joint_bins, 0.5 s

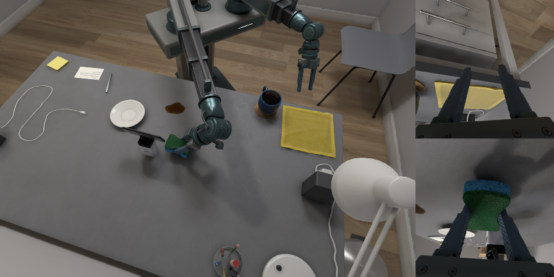R joints 15 144 144 -33 -107 115, 614 -452 46, -43 -43 -80, 71 -71 0, 43. L joints 7 21 31 14 -63 -29, 613 187 31, 48 -16 -86, 31 95 0, 45. Torso joints 498. Camera 1002 -544 796, -42 24 -87, 48 88 0

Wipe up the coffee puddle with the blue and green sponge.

141 87 87 149 127 148 129 128 128 128 128 128 128 143 129
